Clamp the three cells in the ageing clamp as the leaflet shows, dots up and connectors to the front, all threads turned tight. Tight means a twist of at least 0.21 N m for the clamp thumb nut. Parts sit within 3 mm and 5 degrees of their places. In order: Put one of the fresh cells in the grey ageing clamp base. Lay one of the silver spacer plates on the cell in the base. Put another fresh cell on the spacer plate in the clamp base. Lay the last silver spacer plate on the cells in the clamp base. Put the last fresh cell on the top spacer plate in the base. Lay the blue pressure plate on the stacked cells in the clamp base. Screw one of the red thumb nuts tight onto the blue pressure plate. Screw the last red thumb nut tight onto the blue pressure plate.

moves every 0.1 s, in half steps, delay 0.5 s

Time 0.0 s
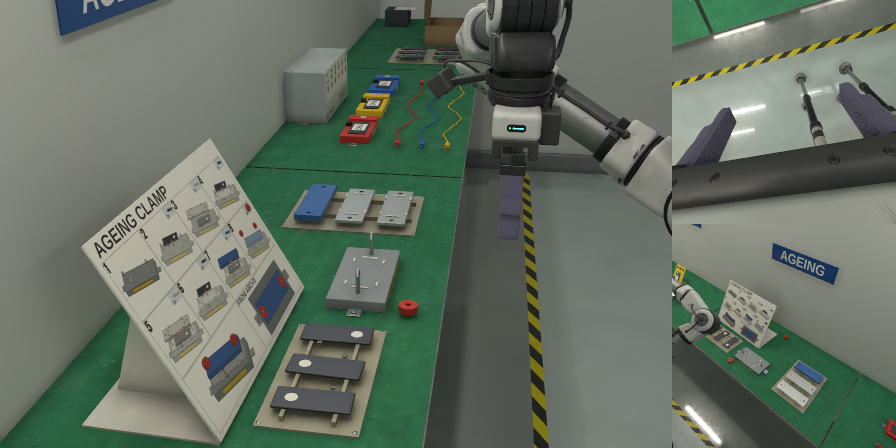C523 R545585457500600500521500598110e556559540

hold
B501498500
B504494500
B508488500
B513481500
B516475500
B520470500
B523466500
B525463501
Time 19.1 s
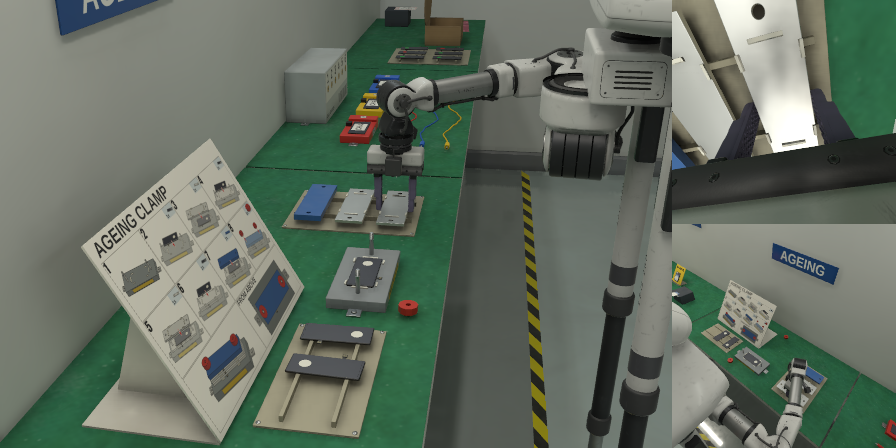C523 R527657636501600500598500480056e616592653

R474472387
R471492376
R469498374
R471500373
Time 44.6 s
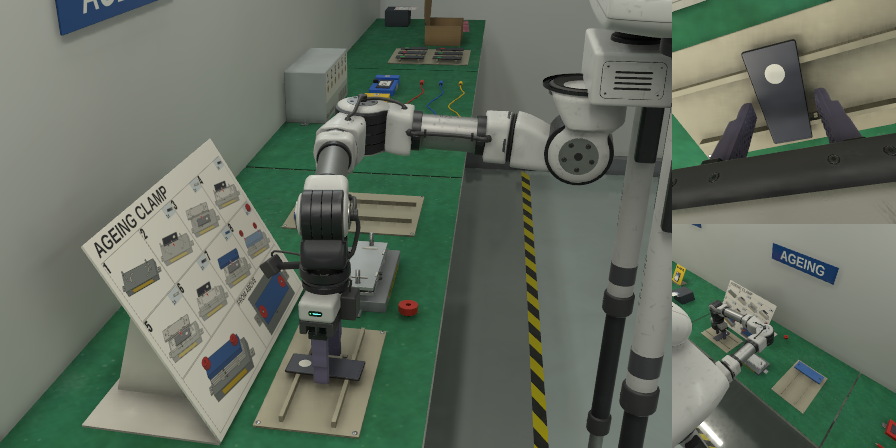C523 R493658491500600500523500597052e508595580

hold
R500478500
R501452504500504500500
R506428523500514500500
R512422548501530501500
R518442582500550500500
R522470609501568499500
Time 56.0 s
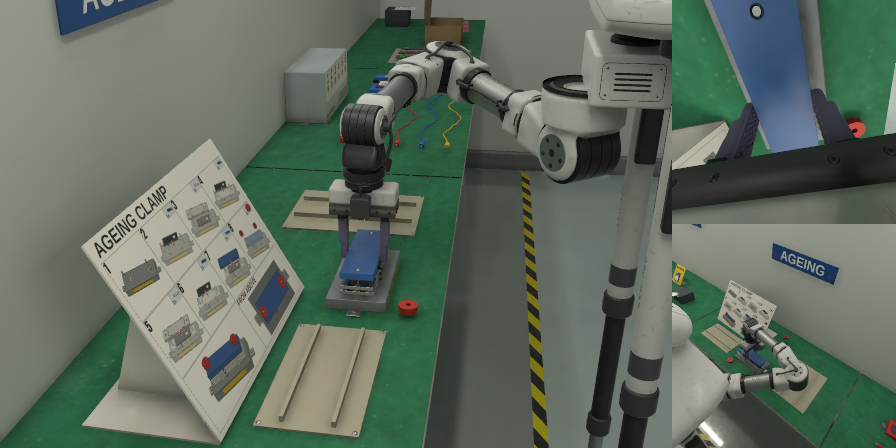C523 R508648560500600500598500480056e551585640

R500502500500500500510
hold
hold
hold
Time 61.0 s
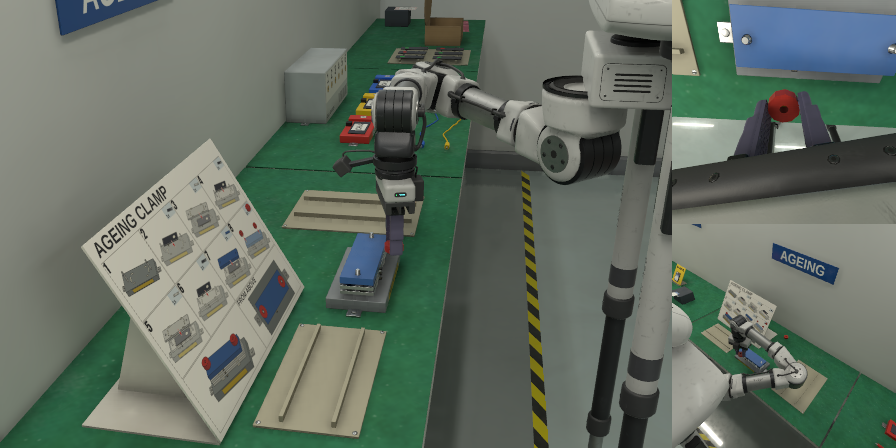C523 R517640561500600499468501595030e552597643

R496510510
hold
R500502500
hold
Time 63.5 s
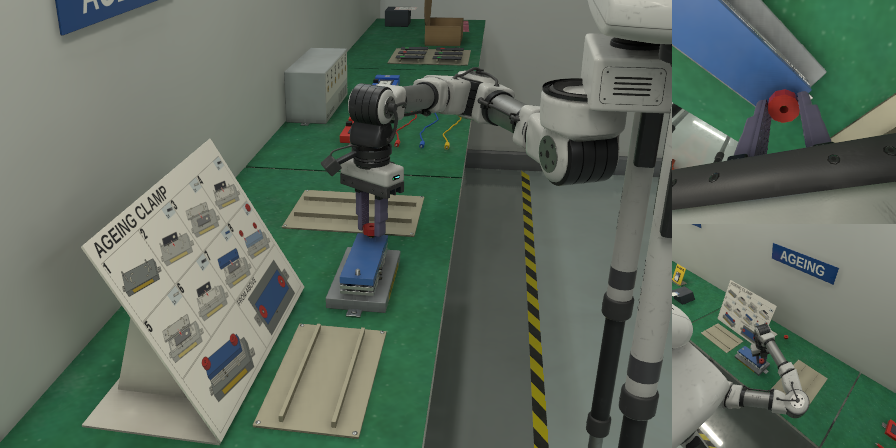C523 R512645580500600501429500570030e567601650

R500500500500622500500
R500500500500622500500
R500500500500622500500e507480501
R500500500500622500500
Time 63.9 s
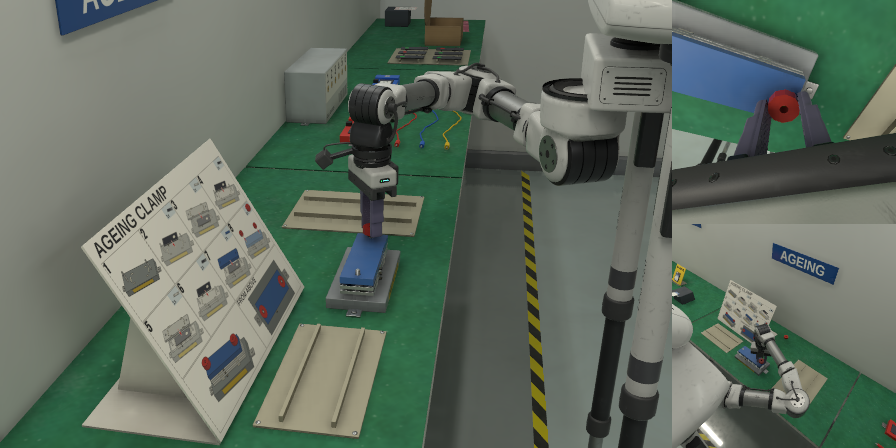C523 R512645580500600501497499600030e568596650

R500500500500622500500
R500500500500620500500
R501500501500620500500
R501502501500622500500
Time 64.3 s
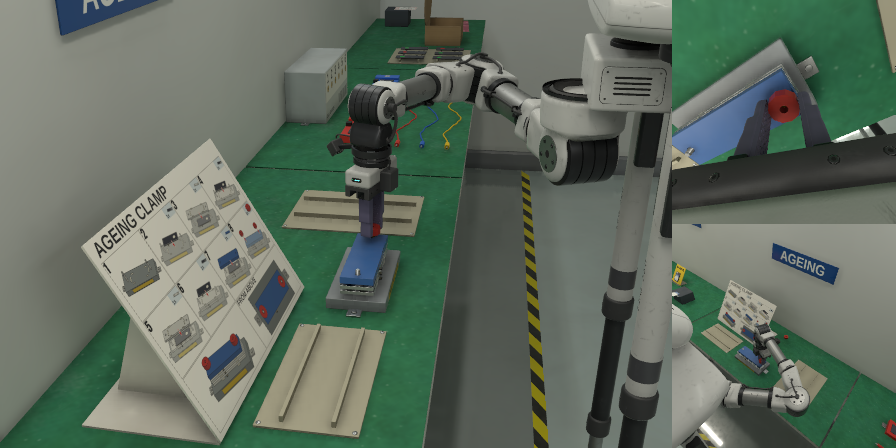C523 R512645580500600500567500575030e569591650

R501502501500622500500
R503502500499622499500e506472494
R503502500499622499500
R503502500500622500500
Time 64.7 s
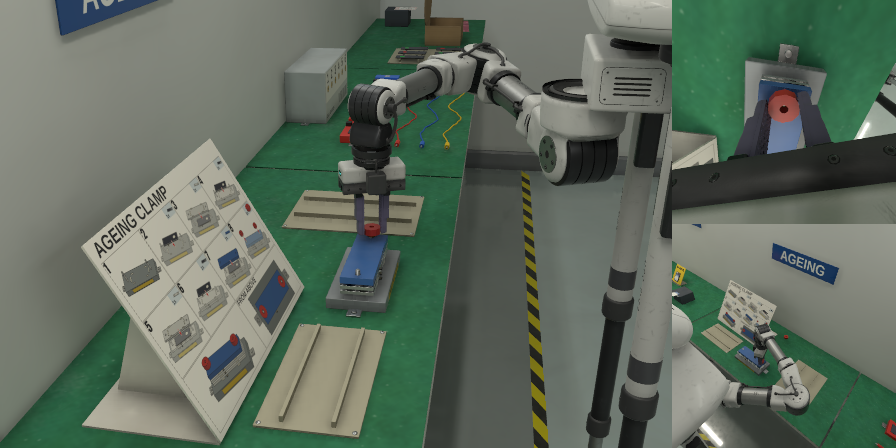C523 R512645580500600500600500498030e571585649

R503502500499622499500
R503502500499622499500e503484494
R503502500500622497500e499504501
R504502499500622497500
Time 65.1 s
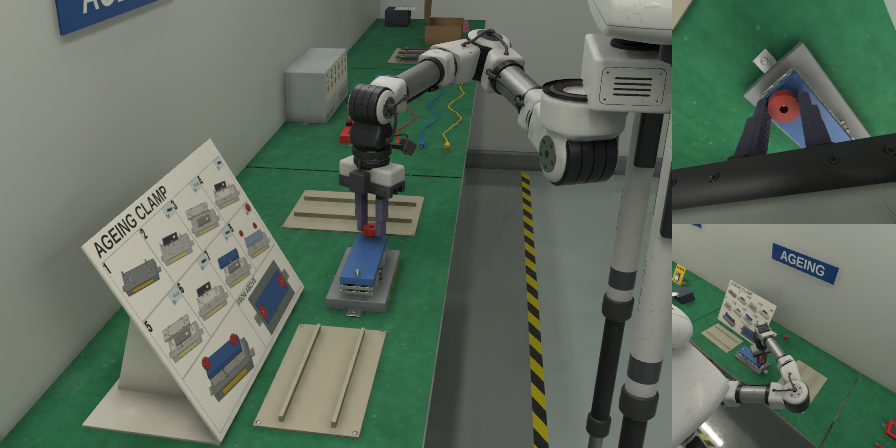C523 R512645580500600500563500422030e572578648

R503502497499622499500e499508501
R503502497499620499500e499510501
R501502499499620499500e497506500
R501502499499622499500e499506501
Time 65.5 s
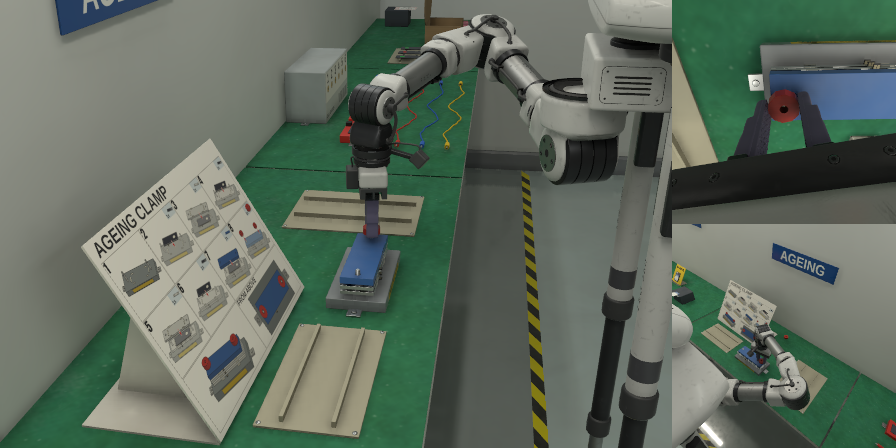C523 R512645580499600500481500402030e572574647

R501502499499614499510e499500499
R501502499499574499508
R501502499499530499500
hold
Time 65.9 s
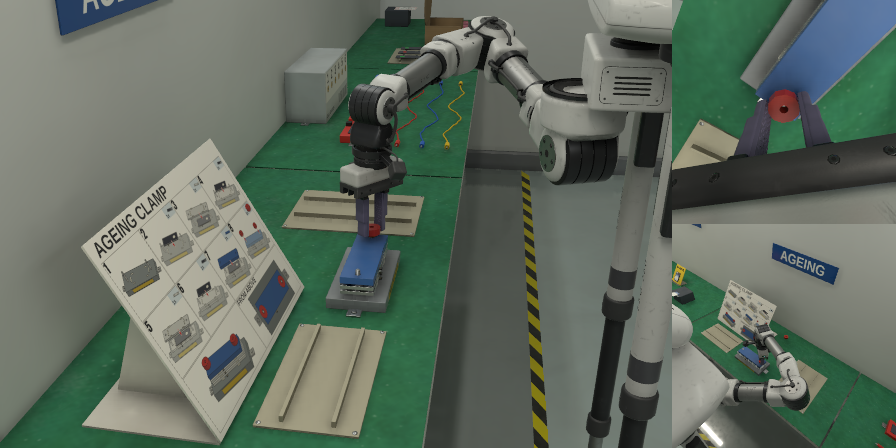C523 R512645580499600500413499451030e572574647

R500500500500492500500
R500498500500450500500
R500498500500406500500
R500500500500384500500e494540511
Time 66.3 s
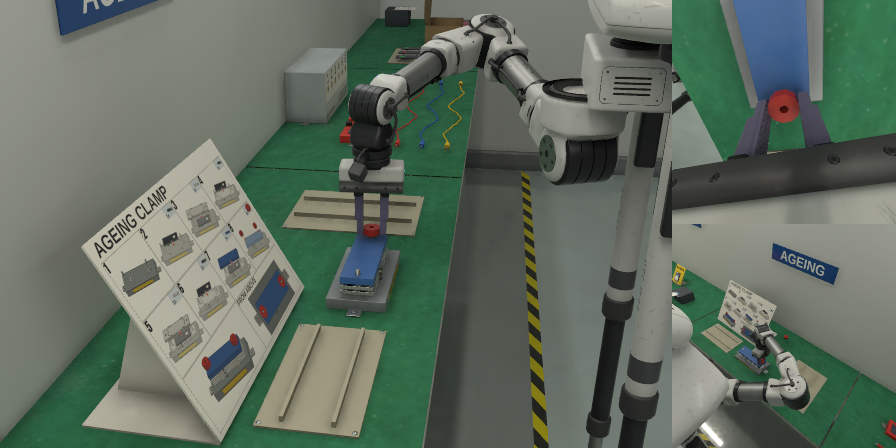C523 R512645580500600500401500514040e572573646

R500502500500380500500
R500500500499378501500
R500500500499378501500
R500500500500378500500
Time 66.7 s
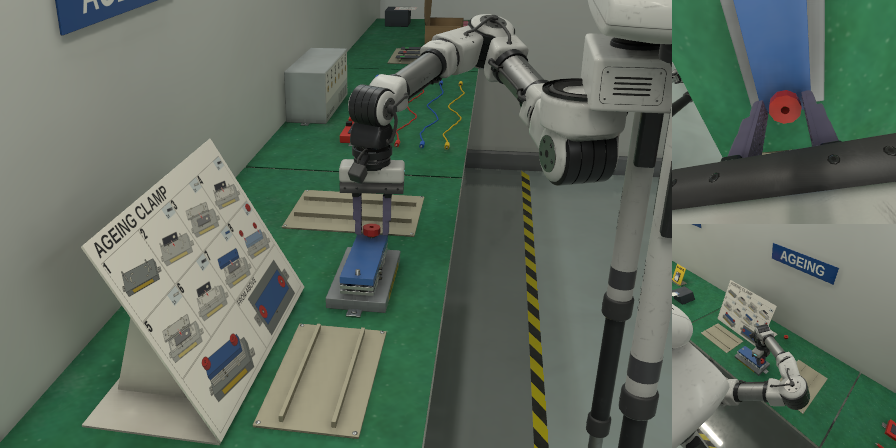C523 R512645580500600500400500492038e572576647

R499500501501378501500
R499500501500378500500
R500500500500378500500
R500500500500378500500
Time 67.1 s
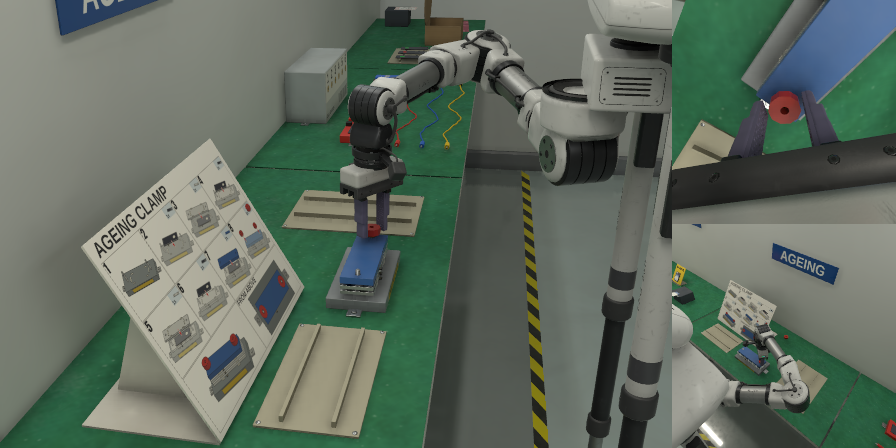C523 R512645580500600500441500419038e571584649

R500500500499378501500e496532501
R500500500499380501500
R500500500500380500500
R500500500501378501500
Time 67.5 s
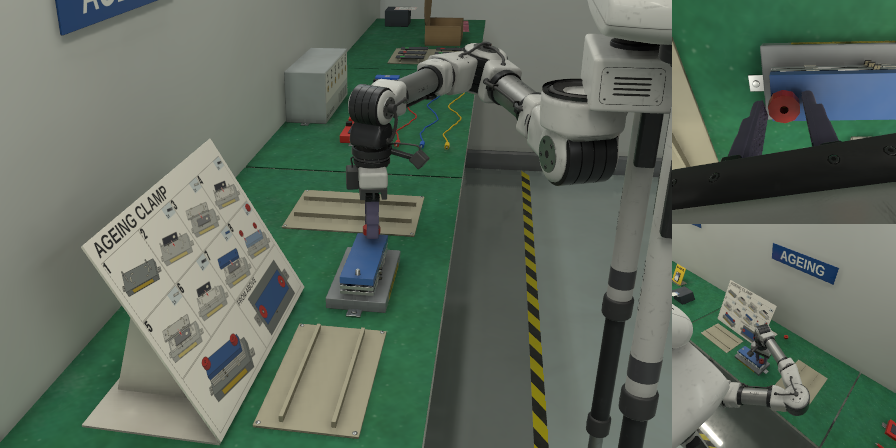C523 R512645580500600500524500403038e570590650

R500500500500378500500
R500500500500378500500
R500500500500378500500e500500500
R500500500500378500500e504484501
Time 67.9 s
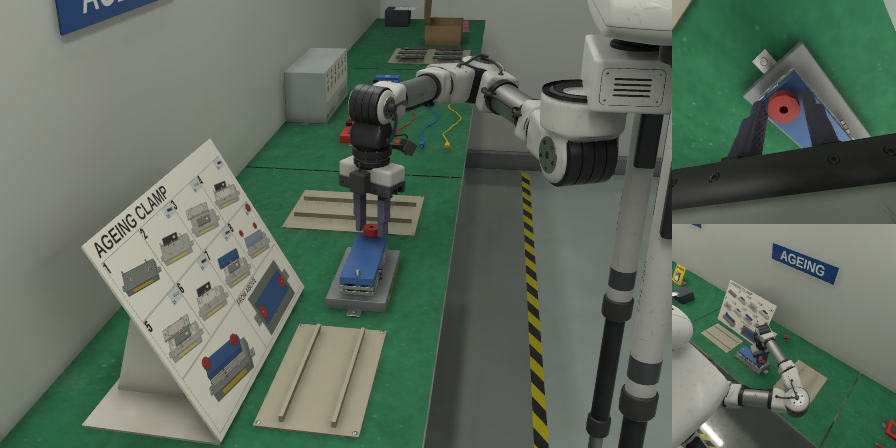C523 R512645580500600500594500465038e569596650

R500500500500378500500
R499500499500378500500
R500500500500378500500
R500500500500380500500e506484503
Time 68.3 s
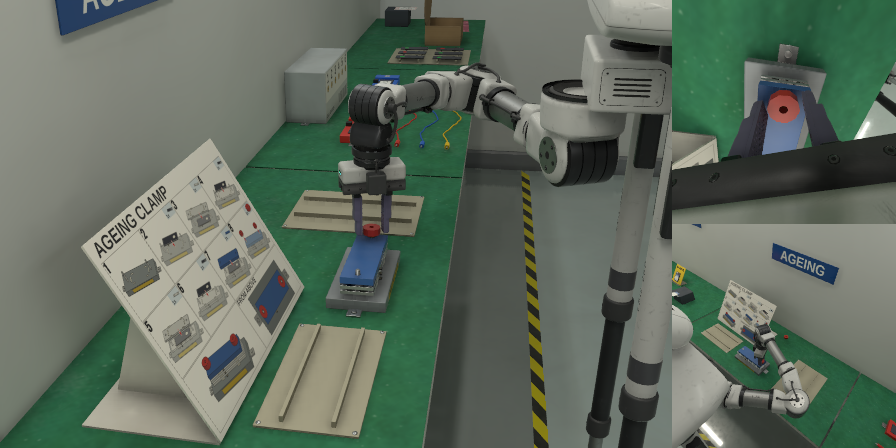C523 R512645580500600500587500549038e568599650

R500500500500380500500
R500500500500378500500
R500500500499386501481e499514499
R500500500500426500500
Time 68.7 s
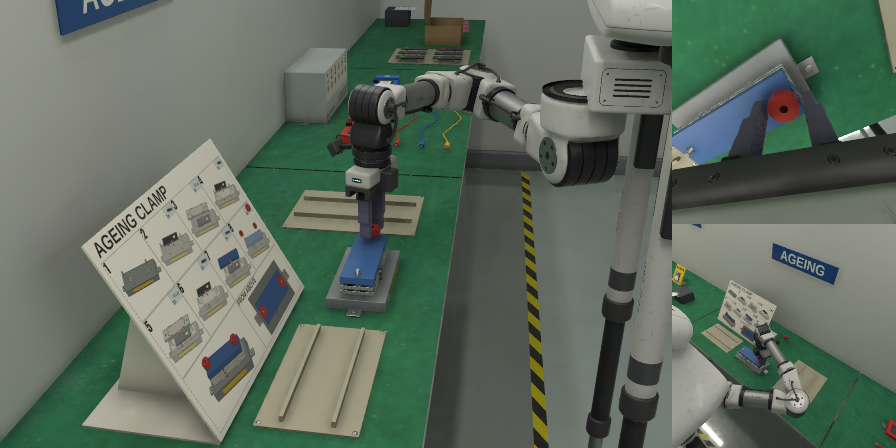C523 R512645580500600500529500596038e568600650

hold
R500500500500496500500
hold
hold
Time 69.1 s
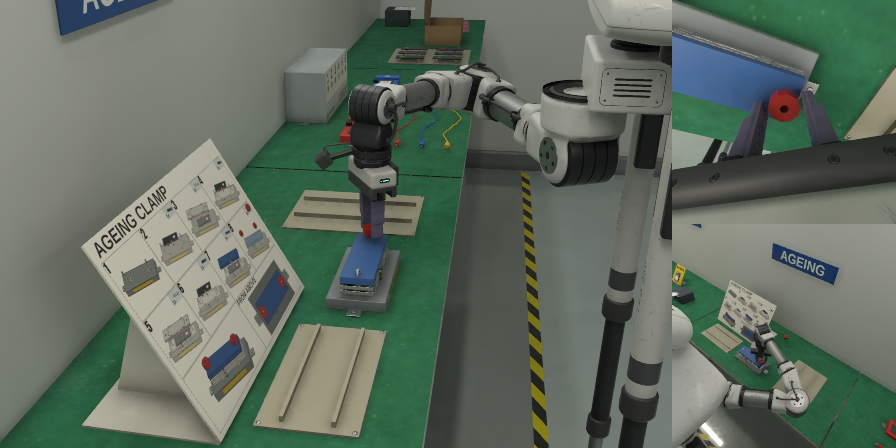C523 R512645580500600500446500584038e568599650

hold
hold
R500502500500548500500
R500502500500596500500
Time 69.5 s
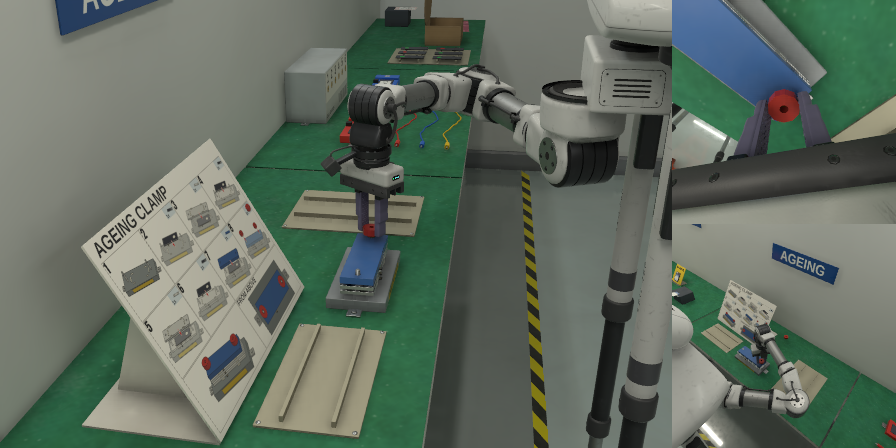C523 R512645580500600500429500570030e568599650

R500502500500620500500
R500502500500622500500e501484499
R500502500500622500500
R500502500500622500500
R500502500499622499500
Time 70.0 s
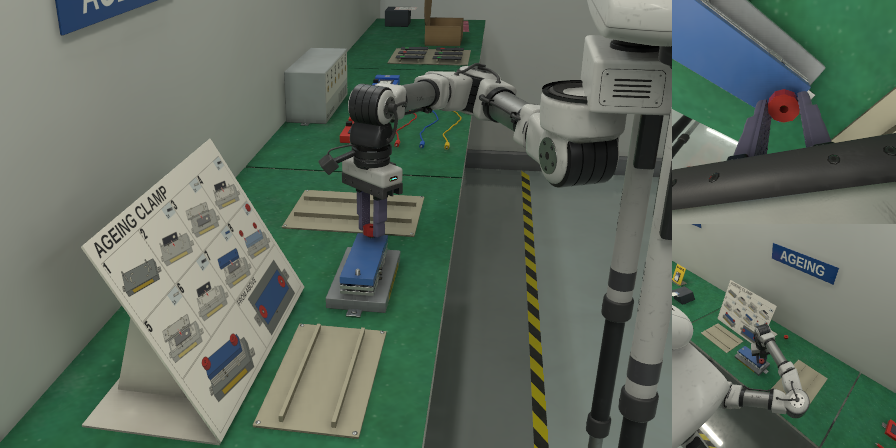C523 R512645580500600500455500589030e568597650

R500502500499622499500
R500502500500622500500
R500502500500622500500
R500502500500622500500
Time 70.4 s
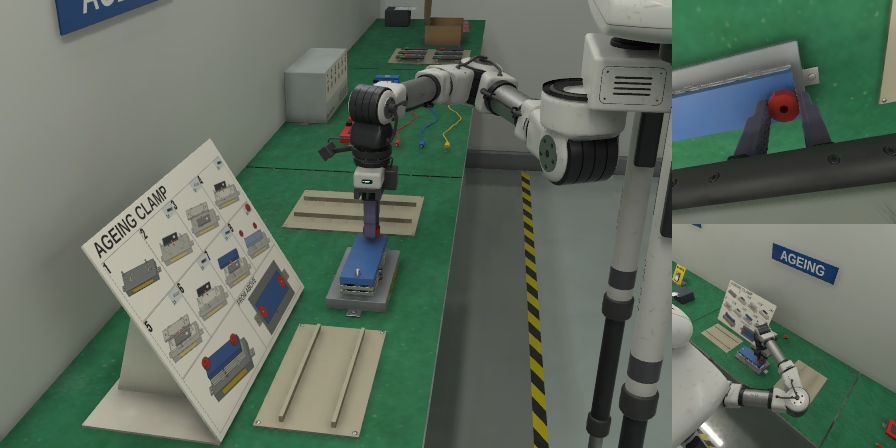C523 R512645580500600500539500592030e569593650

R500502500500622500500
R501502499499622499500
R501502499499622499500
R501502499500620497500
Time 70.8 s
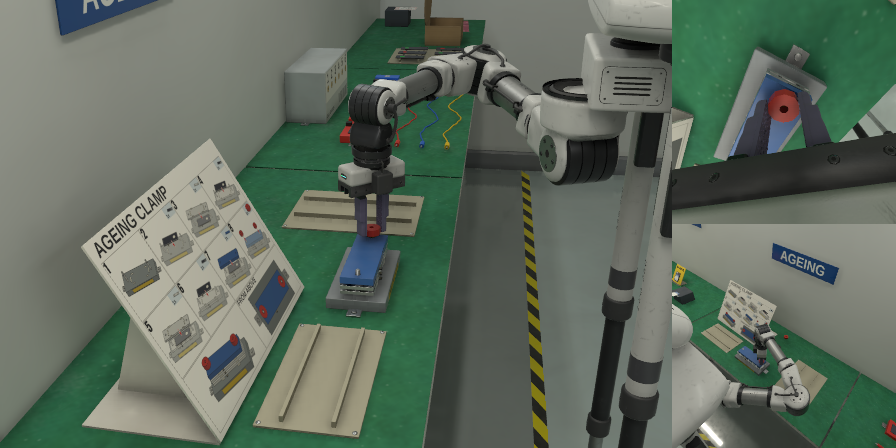C523 R512645580500600500598500519030e570587649

R503502500500620497500
R503502500499622499500e506470491
R501502499499622499500e501494499
R501502499499622499500e499506501
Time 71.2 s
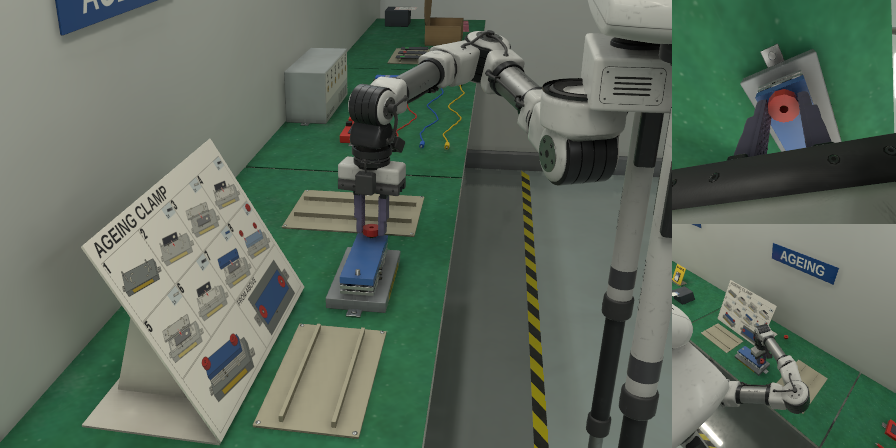C523 R512645580499600500578501437030e572580648

R501502499499622499500
R501502499499622499500e500508503
R501502499499622499500e500508503
R501502499499622499500e500508503
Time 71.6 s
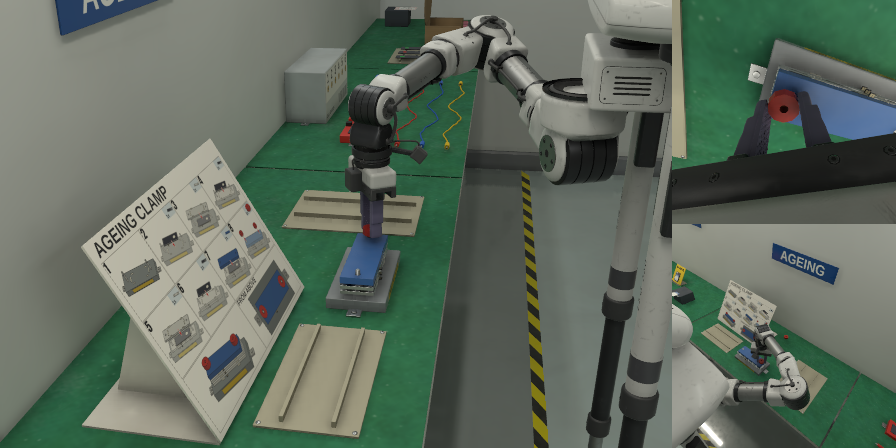C523 R512645580500600500513500401030e572574647

R501502499499622499500e500508503
R501502499499622499500
R501502499499614499510e503478491
R501502499500572500508
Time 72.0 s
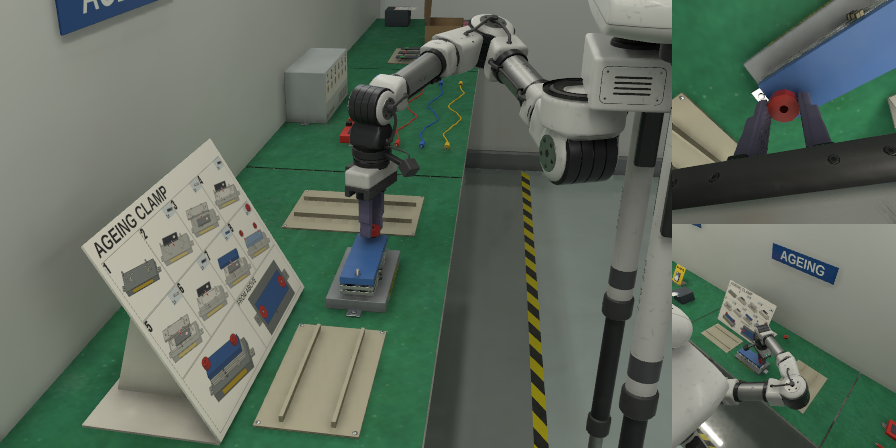C523 R512645580500600500433500426030e572574647

R501502499499528499500
hold
R500502500500500500500
R500500500
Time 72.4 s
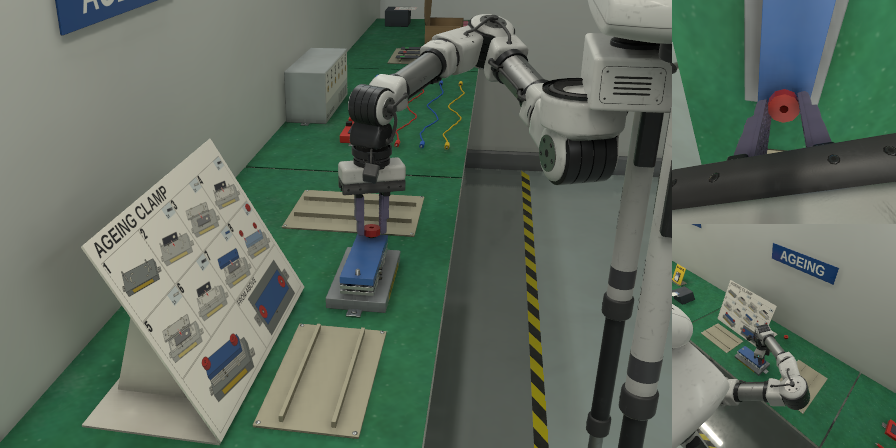C523 R512645580499600500400499502030e573572646

R500500500500492500500
R500498500500452500500
R499500501500408500500
R499500501500384500500
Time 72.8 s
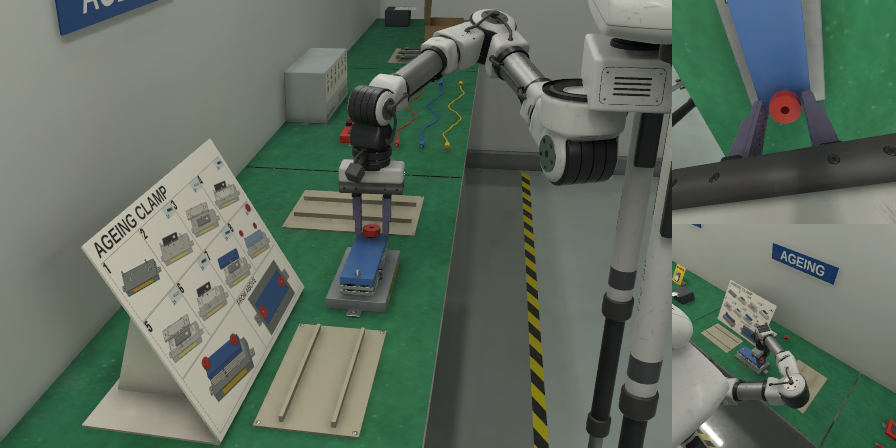C523 R512645580500600500401500515038e573571646

R500500500499378501500
R500500500499378501500e496540510
R500500500501378501500
R499500499501378501500
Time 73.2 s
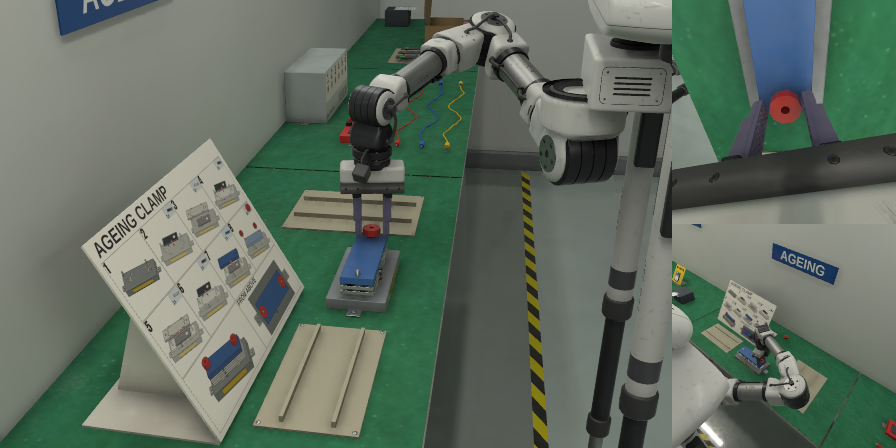C523 R512645580500600500402500482038e572574647

R500500500500378500500
R500500500500378500500
R500500500499378501500
R500500500499378501500
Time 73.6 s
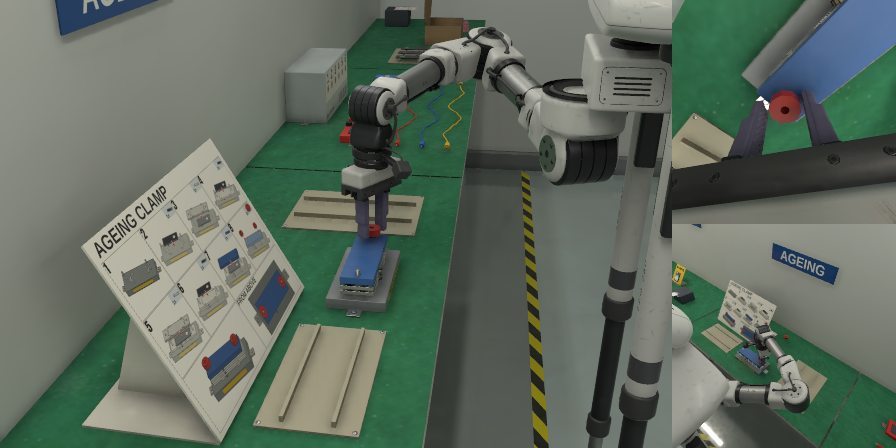C523 R512645580500600500450500414038e571582649

R500500500500380500500e493538504
R500500500500378500500
R500500500500378500500
R500500500500378500500
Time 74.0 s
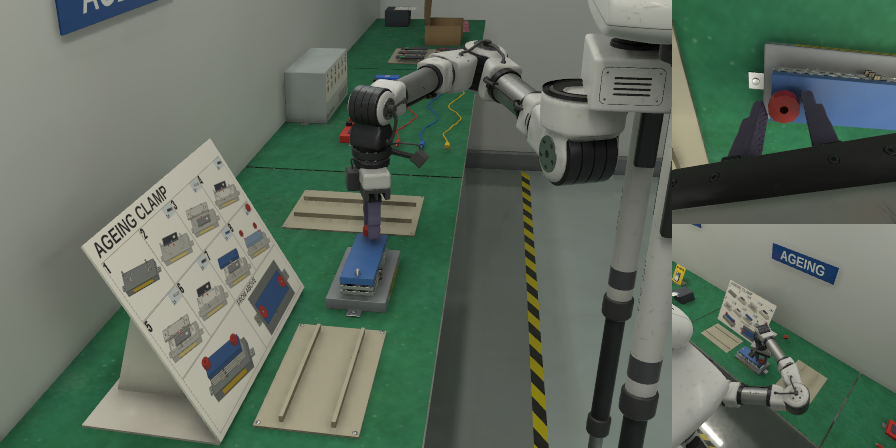C523 R512645580500600500534500406038e570588650

R500500500501378501500
R500500500500378500500
R500500500500380500500
R500500500500380500500
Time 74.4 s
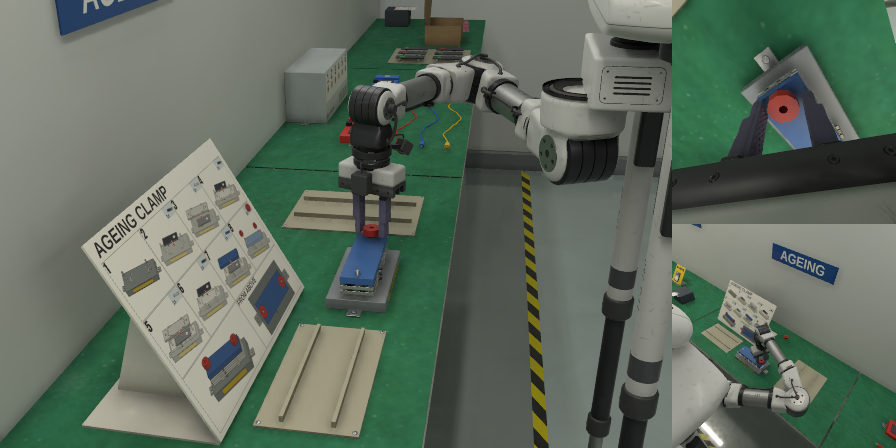C523 R512645580500600500594500465038e569595650

R500500500500378500500e504484501
R500500500500378500500
R500500500500378500500
R499500499499378501500
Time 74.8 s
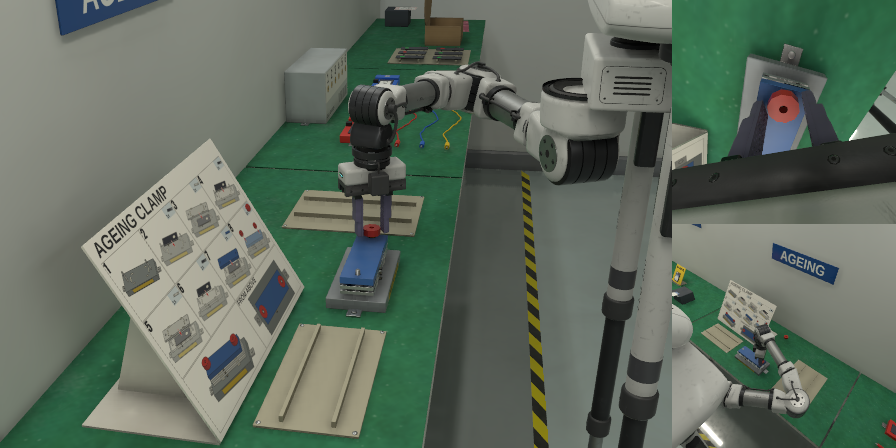C523 R512645580500600500581500558038e568599650

R500500500500378500500
R500500500500378500500
R500500500500386500481
R499500501500428500500
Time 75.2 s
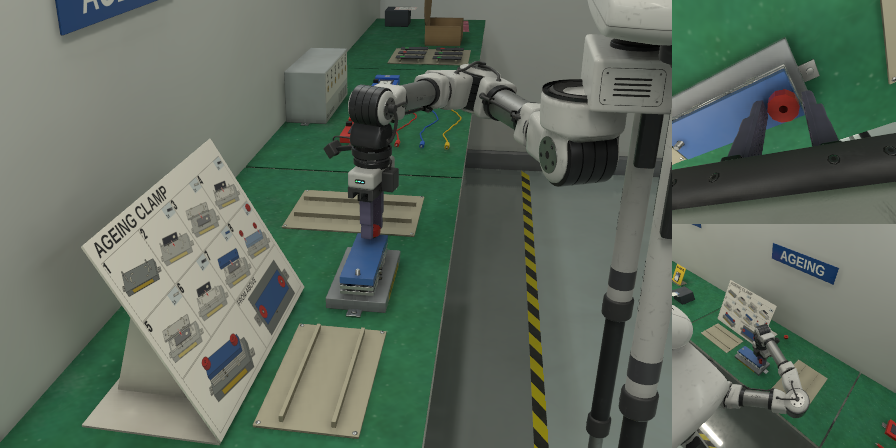C523 R512645580500600500518500598038e568599650

R500500500501472501500
hold
R500500500500500500500
hold
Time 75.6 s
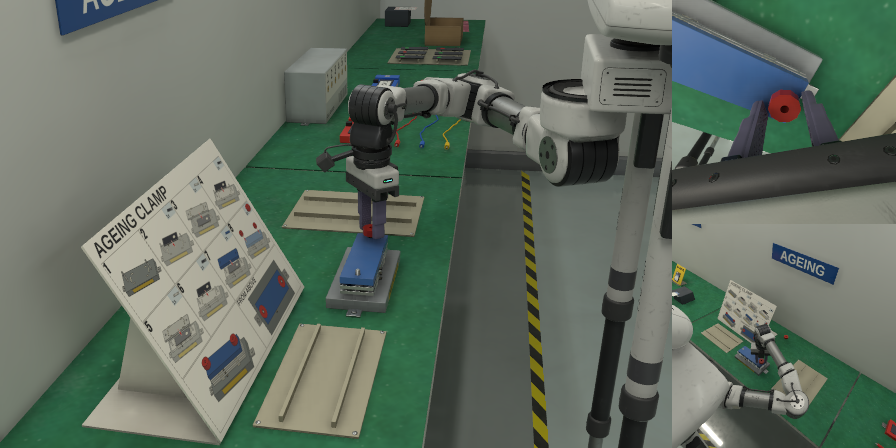C523 R512645580500600500432500574038e567603650

hold
hold
R500500500500548500500
R500500500500596500500
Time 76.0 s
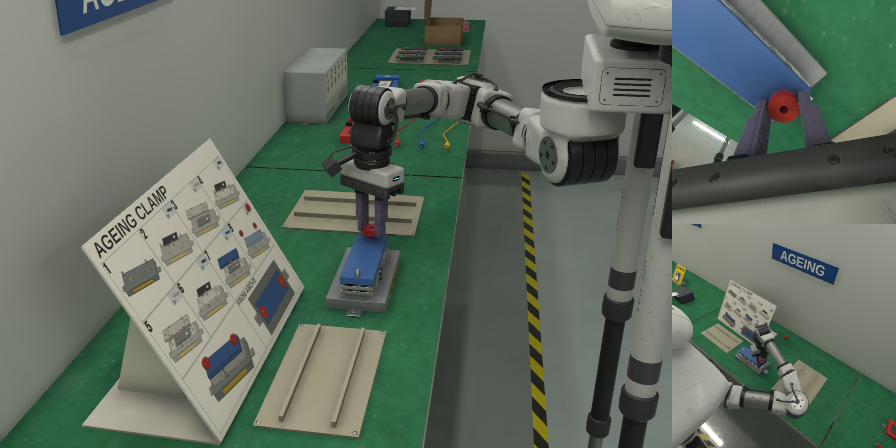C523 R512645580500600500429500570030e567604650

R500500500499620499500
R500500500499622499500
R500500500499622499500
R500500500500622500500
R501500499500622500500
R501500499500622500500e504484501
